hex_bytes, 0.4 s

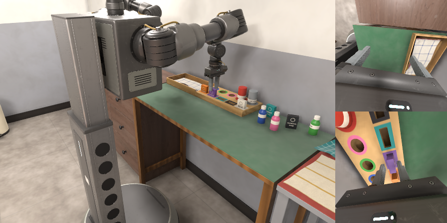R 248 472 1242, 0 100 1, -81 0 -58, 32. L -75 380 1447, 1 100 0, 88 -1 47, 110. Base. Camera 547, -1 44 90, 100 2 0

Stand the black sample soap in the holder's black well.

98380F6348048047C8A6B800800800800800800000800800800
